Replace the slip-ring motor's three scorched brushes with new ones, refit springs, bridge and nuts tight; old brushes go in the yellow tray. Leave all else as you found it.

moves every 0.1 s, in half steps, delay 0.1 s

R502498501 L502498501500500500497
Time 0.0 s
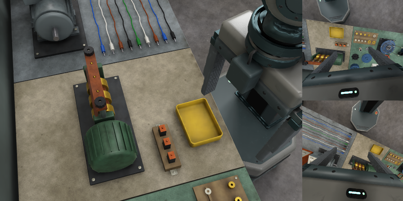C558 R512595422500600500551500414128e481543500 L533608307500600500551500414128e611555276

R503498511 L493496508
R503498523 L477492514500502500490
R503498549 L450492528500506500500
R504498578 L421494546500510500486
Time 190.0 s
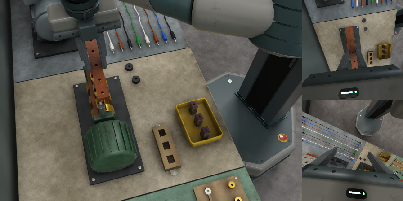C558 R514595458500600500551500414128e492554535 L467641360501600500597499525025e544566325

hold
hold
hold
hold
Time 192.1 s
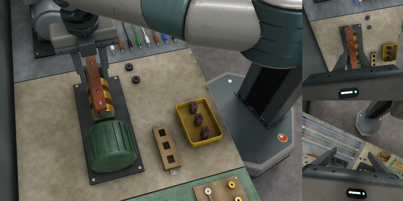C558 R514595459500600500551500414128e492554536 L466650360500600500597500525042e543571325

L515442525
L526432553
L540446585e497456524
L550472607e493466531
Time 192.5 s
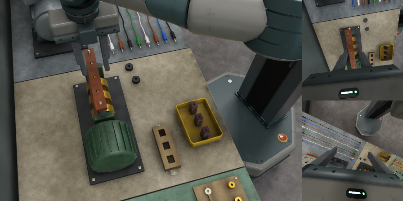C558 R514595458500600500551500414128e492554536 L468641365500600500597500525042e544564326

L554512615e485488536
L552546611
L546576601
L540594588
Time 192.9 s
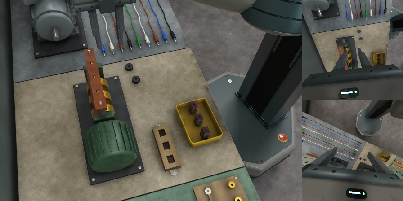C558 R514595459500600500551500414128e492554536 L476642382500600499597500525042e543562331

L535608573
L531616561
L525622548
L519620535
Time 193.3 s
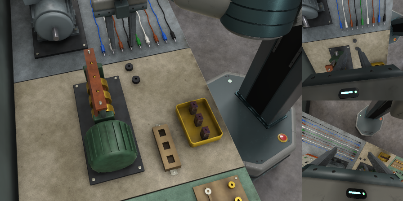C558 R514595459500600500551500414128e492554535 L482663397500600499597500525042e537574338

L511600521
L508570510
L505538503
hold
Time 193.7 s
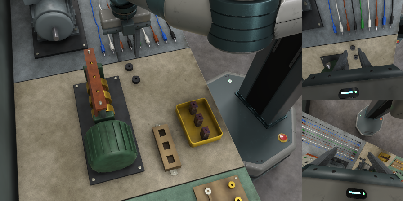C558 R514595458500600500551500414128e492554535 L484679401500600500597500525042e536582340

hold
hold
L501512498500500500497
L501528498500500500497
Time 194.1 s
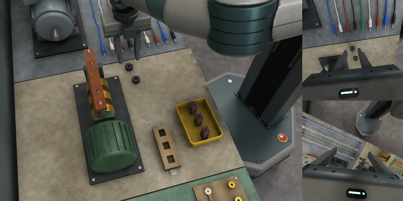C558 R514595459500600500551500414128e492554535 L484681401500600500597500525042e536584340

L501546498
L503552499e496532514
L503544499
L503528499
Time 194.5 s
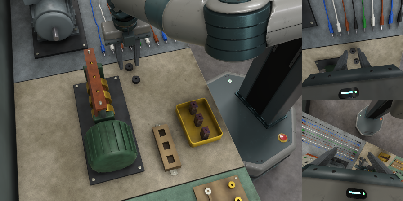C558 R514595458500600500551500414128e492553535 L484690401501600500597500525039e535589342

hold
hold
hold
L503498499500500500493
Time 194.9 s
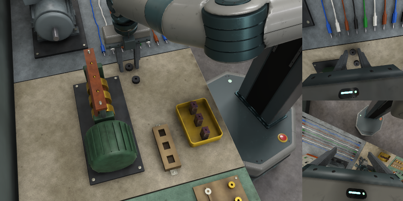C558 R514595458500600500551500414128e492553535 L484692401500600500597500525039e535590342

hold
hold
hold
L503498499500500500468
hold
